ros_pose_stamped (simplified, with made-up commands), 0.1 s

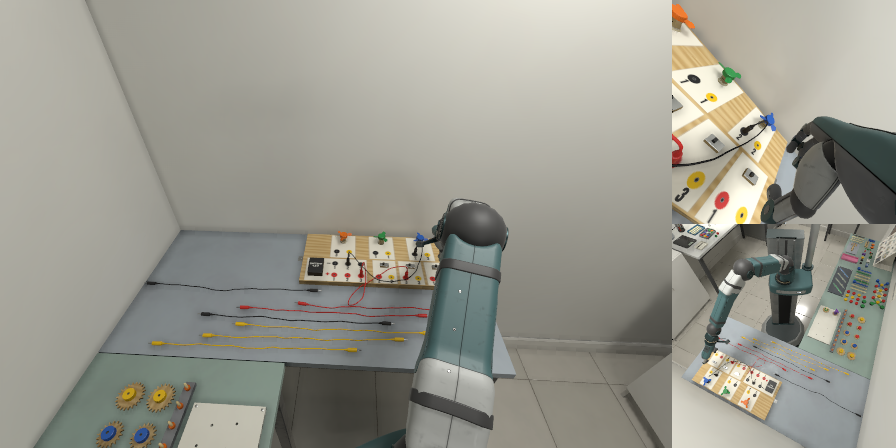R 601 -467 127, -5 -19 -98, 88 -47 4, 33, tips 15 13 109, 15 80 111, 6 43 75. Base. Camera 19 141 873, 72 -29 -63, -37 -93 0
pose: {position: {x: 0.6008, y: -0.4669, z: 0.1270}, orientation: {x: 0.854, y: 0.511, z: -0.069, w: 0.068}}
gripper: {position: 0.0335}
thumb: {thumb_x: 0.0155, thumb_y: 0.0134, thumb_z: 0.1092}
index: {index_x: 0.0154, index_y: 0.0804, index_z: 0.1106}
middle: {middle_x: 0.0062, middle_y: 0.0434, middle_z: 0.0746}
base: {forward: 0.0000, left: 0.0000, turn_left: 0.000}

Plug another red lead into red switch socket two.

pose: {position: {x: 0.5270, y: -0.4845, z: 0.1207}, orientation: {x: 0.819, y: 0.547, z: -0.135, w: 0.110}}
gripper: {position: 0.0341}
thumb: {thumb_x: 0.0151, thumb_y: 0.0137, thumb_z: 0.1092}
index: {index_x: 0.0154, index_y: 0.0806, index_z: 0.1107}
middle: {middle_x: 0.0062, middle_y: 0.0433, middle_z: 0.0747}
